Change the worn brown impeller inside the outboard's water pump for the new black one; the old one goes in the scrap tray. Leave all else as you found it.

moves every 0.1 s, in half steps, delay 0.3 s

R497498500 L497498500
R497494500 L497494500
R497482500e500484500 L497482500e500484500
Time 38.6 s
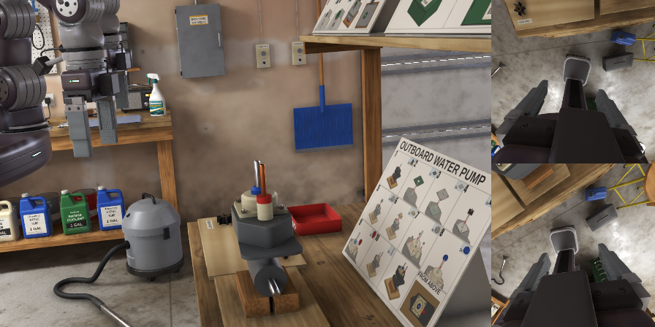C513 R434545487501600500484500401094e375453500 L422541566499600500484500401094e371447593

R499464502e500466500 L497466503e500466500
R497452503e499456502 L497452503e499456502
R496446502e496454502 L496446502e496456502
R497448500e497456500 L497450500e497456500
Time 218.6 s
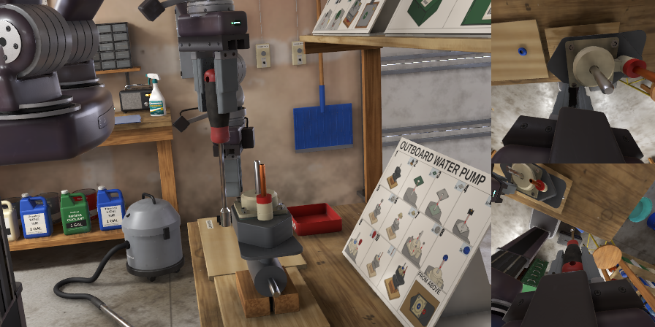C513 R488528453500600500569500427032e437426467 L487578515500600500489500401019e458460533

hold
L497498503500500500481
hold
hold
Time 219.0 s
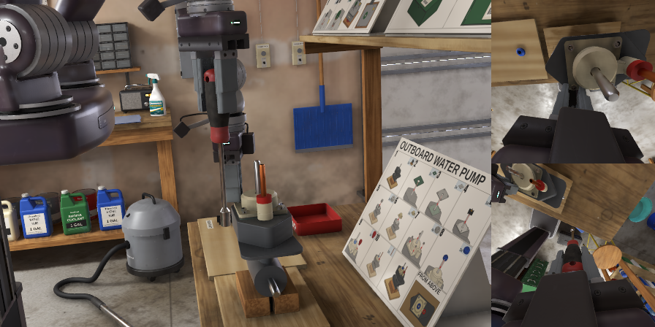C513 R488528453500600500569500427032e437426467 L487580515500600500489500401019e458462532

hold
hold
L496496502
L497494503
L497492503
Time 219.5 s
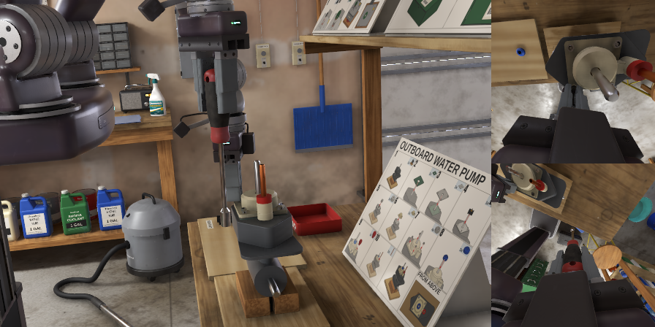C513 R488528453500600500568500427032e437426467 L487580515500600500489500401009e458462532

hold
L497494500
hold
L499498502
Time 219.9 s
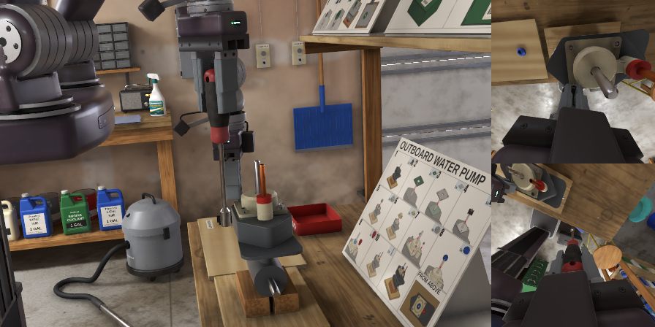C513 R488528453500600500569500427032e437426467 L487579515500600500489500401009e458461532

hold
hold
hold
hold
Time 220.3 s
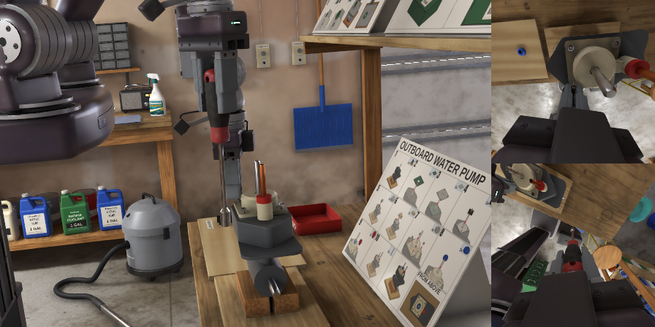C513 R488528453499600500569500427032e437426467 L487579515500600500489500401009e458461532

L495498503
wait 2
L499498502
hold
L497486503
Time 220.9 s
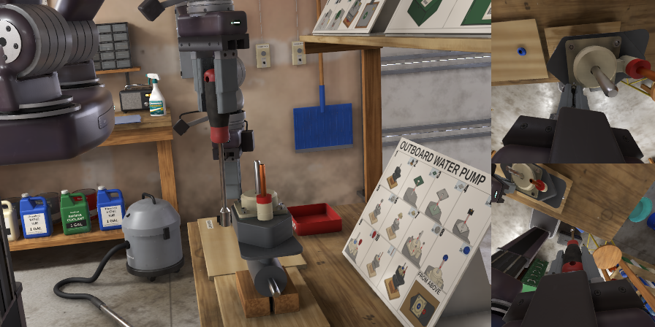C513 R488528453500600500569500427032e437426467 L487579515500600500489500401009e458461533

L496466505
L490458522
L480470553
L473488584
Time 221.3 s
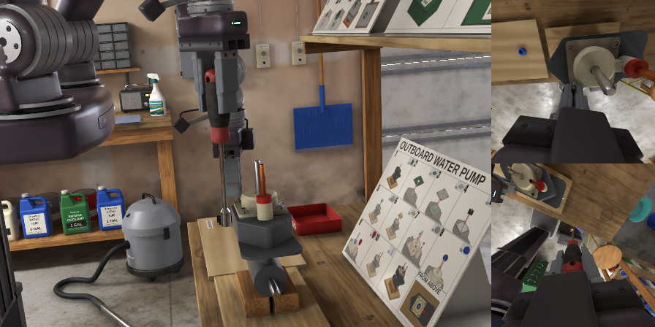C513 R488528453499600500569500427032e437426467 L487577515500600500489500401009e458460533

L469500601
L468508606
L467516604
L467532602
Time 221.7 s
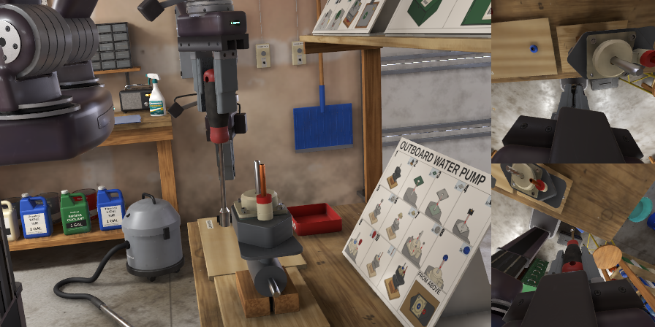C513 R488528453500600500569500427032e437426467 L483572527500600499489500401009e455453540

L467550594
L471566580
L476582565
L480596550
